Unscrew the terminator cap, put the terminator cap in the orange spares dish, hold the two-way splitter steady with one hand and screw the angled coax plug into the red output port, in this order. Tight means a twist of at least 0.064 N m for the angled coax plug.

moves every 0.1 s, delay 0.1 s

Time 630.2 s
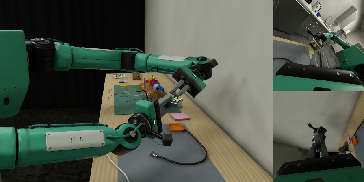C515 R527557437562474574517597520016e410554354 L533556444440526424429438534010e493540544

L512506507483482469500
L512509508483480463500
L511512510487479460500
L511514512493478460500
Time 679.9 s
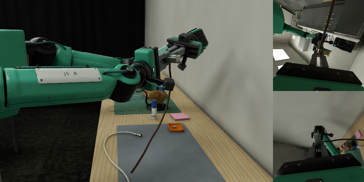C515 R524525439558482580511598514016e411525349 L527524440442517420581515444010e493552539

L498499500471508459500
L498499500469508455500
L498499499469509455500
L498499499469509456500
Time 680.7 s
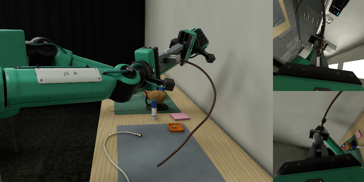C515 R524525439558482580511598514016e411525349 L526524440442517420510404472010e493563529

L498499499476507466500
L498499499488503484500
L498498500
hold
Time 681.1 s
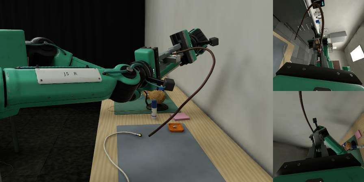C515 R524525439558482580511598514016e411525349 L526524440442516420463407508010e493568523

hold
hold
hold
L498498499
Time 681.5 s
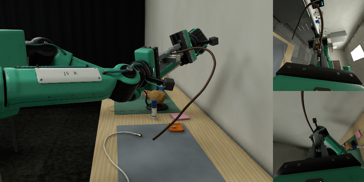C515 R524525439558482580511598514016e411525349 L526524440442517420463407507010e493568523

hold
hold
L498498499500500499510
L498498499500499499507
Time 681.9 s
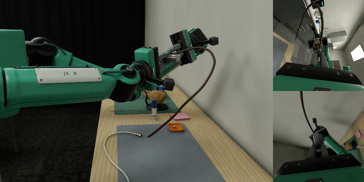C515 R524525439558482580511598514016e411525349 L526524440442517420463407507010e493568522

L498499500
hold
L498498500500500501500
L499498500510497515500
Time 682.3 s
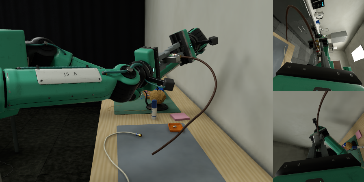C515 R524524439558481580512598514016e411525349 L526524440443517420463407507017e493568523

L499498501523494533500
L499498502530492542500
L499498502531491544500e500482519
L499498501531490544500
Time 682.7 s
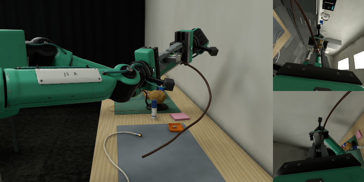C515 R525525439558482579512598514016e411525349 L527524440442517420512405471017e493562530

L499498500531491544500
L499498500531491544500
L499499500532491544500
L497499499532491545500
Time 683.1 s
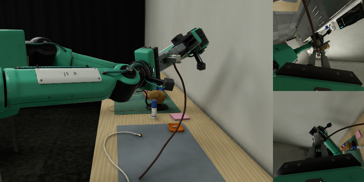C515 R525525439558482579511598514016e411525349 L527523441442517420562446443017e493556535

L497499498531490544483
L497499498521493529500
hold
L498499500501500502500
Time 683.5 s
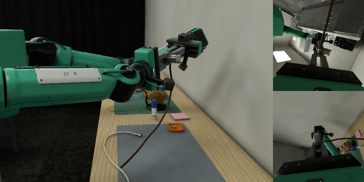C515 R524525439558482580511598514016e411525349 L527524440442517420582515444011e493551539

L498499500499500499500
L498499500491502487500
L498499500480506472500e502508492
L498499499475507464500
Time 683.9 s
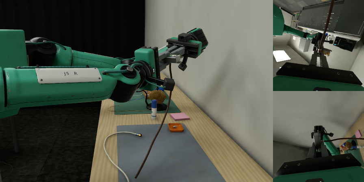C515 R524525439557482580512598514016e411525349 L526524440442517420581501441010e493553538

L498499499474507462500
L498499500473507462500
L498499500473507462500
L498499500474507463500
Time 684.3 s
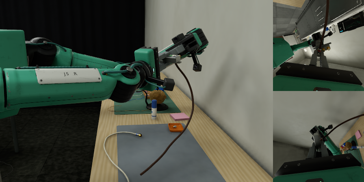C515 R524525439558482580512598514016e411525349 L526524440442517420556437446010e493559534

L498499499474507462500
L499499499474507463500e502512485
L499499499474507464500
L498499500482505475500
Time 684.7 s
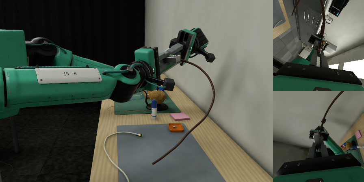C515 R525525439558482580511598514016e411525349 L526524440442517420504403476010e493564527

L498498500
hold
hold
L498499500488503483500
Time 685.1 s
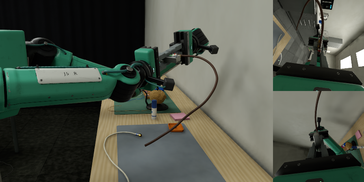C515 R524525439558482580511598514016e411525349 L526524440442517420489401487010e493565526

L499499500477506468500
L499499499483504476500
hold
L498498500499500499500
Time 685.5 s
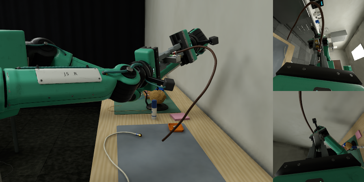C515 R525525438558482580511598514016e411525349 L527524440442517420459409510010e493569522

hold
L498498500500500500510
L498498499500499500507
L498499499501499501500
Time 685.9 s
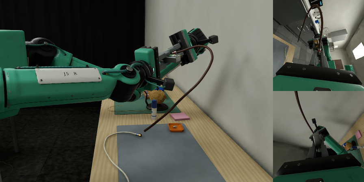C515 R524525439558482580511598514016e411525349 L526524440442517420459409510020e493569522

L498498501511497515500
L499498502523494533500
L499498502529491542500e500483520
L499498501531491544500
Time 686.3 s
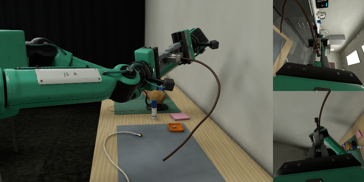C515 R525525439558482579512598514016e411525349 L527524441442517420491401486017e493564528

L499498501532491544500
L499499500532491545500
L499499500531490544500
L499499500531490544500
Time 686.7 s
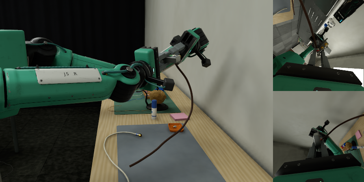C515 R525525439558482579511598514016e411525349 L527524441442517420554435447017e493557535

L497499499531491544500
L497498498531491543483
L497499498521494529500
L497499499508497512500
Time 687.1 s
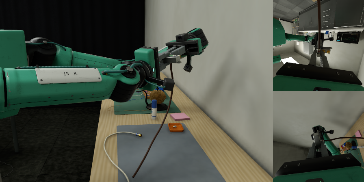C515 R524525439558482580511598514016e411525349 L527524440442517420581506442010e493551539

hold
L498499500499500498500
L498499499490503485500e502503495
L498499499479506471500
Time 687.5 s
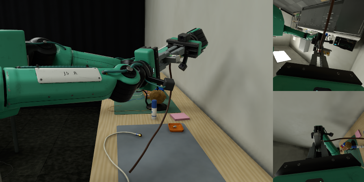C515 R524525439557482580511598514016e411525349 L527524441442517420582512444010e493551539

L498499499482505475500
L498499500
hold
hold
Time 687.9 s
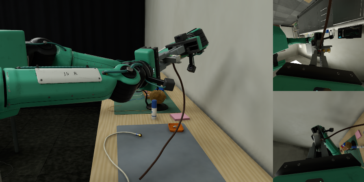C515 R524525439557482580511598514016e411525349 L527524440442517420576475440010e493554537

L498499499488503482500
L498499499478506468500
L498499499483504476500
hold
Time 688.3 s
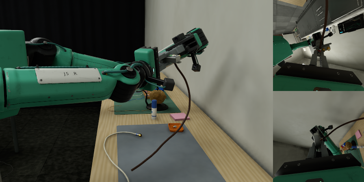C515 R524525439557482580511598514016e411525349 L526524440442517420561444444010e493557535

L498498500499500498500
L498499500
hold
L498499499499500499500
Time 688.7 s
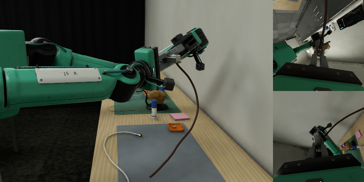C515 R524525439557482580511598514016e411525349 L526524440442517420558441445010e493557534

L498499500490502486500
L498499500480505471500
L498499499482504475500
hold
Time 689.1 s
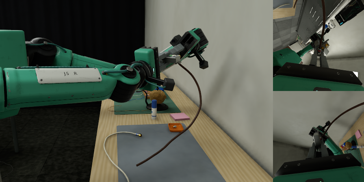C515 R524525439557482580511598514016e411525349 L526524441442517420541422453010e493560532

L498498500499500498500
L498498500
L498499500499500499500e500498501
L498499499491502487500
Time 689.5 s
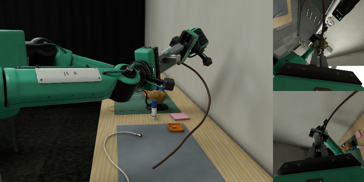C515 R524525439557482580511598514016e411525349 L526524440442517420533416458010e493561532

L498499499480505472500
L498499499482505474500
L499499499492502488500
hold
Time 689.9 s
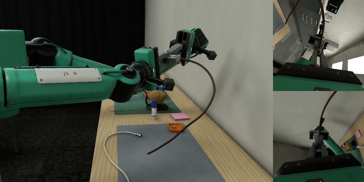C515 R524525439557482580512598514016e411525349 L526524440442517420505403475010e493563529

hold
L498498500494501492500
L498499500489502485500
L498499499492501489500
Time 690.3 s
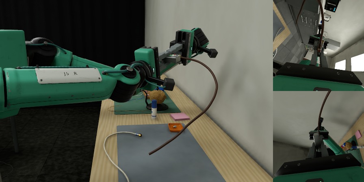C515 R524525439558482580512598514016e411525349 L526524441442517421498402480010e493564528

L498499499497500496500
hold
hold
hold
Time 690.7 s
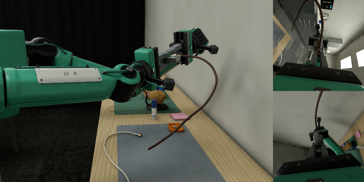C515 R524525439557482580512598514016e411525349 L526524440442517420489401487010e493565527

hold
hold
hold
hold
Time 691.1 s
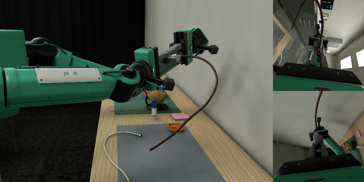C515 R524525439557482580512598514016e411525349 L526524440442517420489401487010e493565527

hold
hold
hold
hold
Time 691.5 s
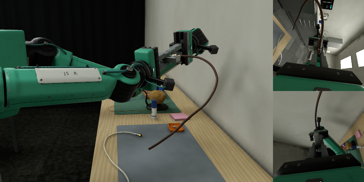C515 R524525439557482580512598514016e411525349 L526524440442517420489401487010e493565527

hold
hold
hold
hold
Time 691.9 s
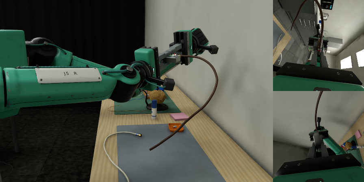C515 R524525439557482580512598514016e411525349 L526524440442517420489401487010e493565527

hold
hold
hold
hold
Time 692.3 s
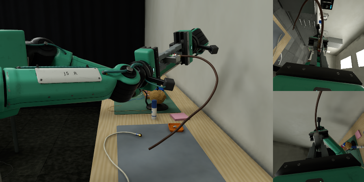C515 R524525439557482580512598514016e411525349 L526524440442517420489401487010e493565527

L498498500500500500514
hold
hold
hold
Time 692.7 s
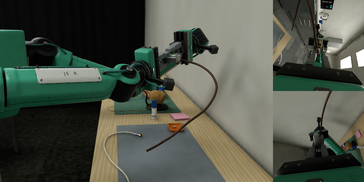C515 R525525439558482579511598514016e411525349 L526524440442517420489401487024e493565527

L499499500
L500498501
L502497504
L505496509500499499500
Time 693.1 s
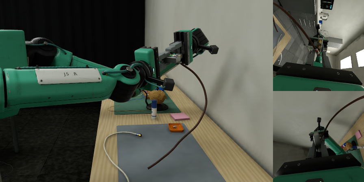C515 R525525439558482579512598514016e411526349 L527524441442517420489401487024e493565527

L507495514501496499508
R498500500498501499500 L508494517505491498500
R498501499494505498500 L506494515510484496518
R498502498489511496500 L502493510515475494500
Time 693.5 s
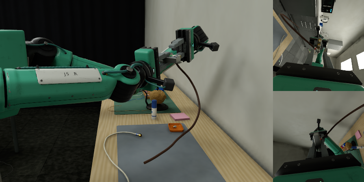C515 R525525439558482579512598513016e411525348 L530522446448520417488402483032e493562531

R498504498485516494500 L496493503519468492517
R498506498481520493500 L489495495520466491500
R499507496479522492500 L484498486520466492510
R500507494478522492500 L480501479519467493500
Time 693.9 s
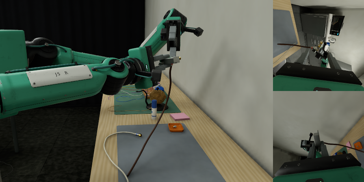C515 R525527438574493567520597488016e409533345 L530520448490547412492412453065e486550551

R500507493478522492500 L480501478516471493500
R500506493479523492500 L481500480513477494500
R499504494480522493500e506520519 L485499484509484496500
R498501496483519494500e506508515 L491499491504491497500
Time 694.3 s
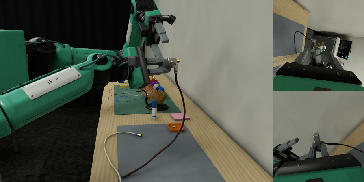C515 R525530435593501536520582446016e410552352 L521521438533567433509428432075e492541544

R497500499488513495500 L495499497502496499500
R498500499493507497500
R498500499497503499500
L498499499
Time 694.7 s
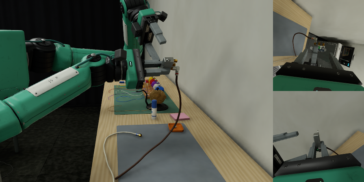C515 R525531434598500519514571431016e411553355 L520521437537569438513430430075e493542542

hold
hold
hold
hold
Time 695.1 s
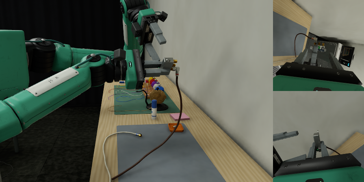C515 R525531434598500519514571431016e411553355 L520521437537569438512430430075e493542542

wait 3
L499500499
L500502498500500500495
L502506493
L505510488500500500496
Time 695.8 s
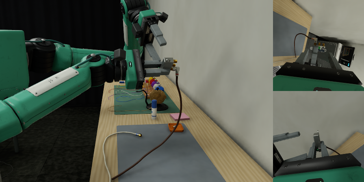C515 R525531434598500519514571431016e411553355 L520522436537569438513430430070e493542542

L506513486
L506513487
L504510490
L502507493500500500500
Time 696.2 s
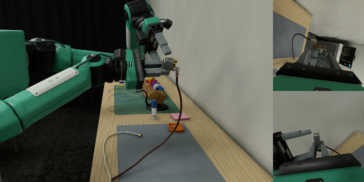C515 R525531434598500519514571431016e411553355 L523528430537569438513430430066e494545538

L500504495
L500502497
hold
hold
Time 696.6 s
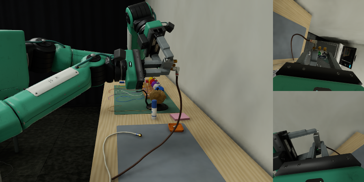C515 R525531434598500519514571431016e411553355 L524530429537569438513430430066e495546537

L498498500500500500460
L498498500500500500460
L498498500500500500460
L498499500500500500490
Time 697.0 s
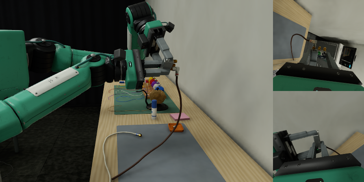C515 R525531434598500519514571431016e411553355 L524530429537569437513430430054e495546537

R499498499500500499518 L498499500500500500490
L498499500500500500490
R498499500
hold
hold
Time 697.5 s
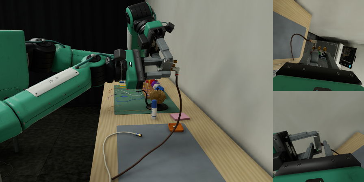C515 R525531434598499519514571431034e411553355 L524530429536569437513430430054e495546537

R497499500
R495499499
R487499498
R479499496
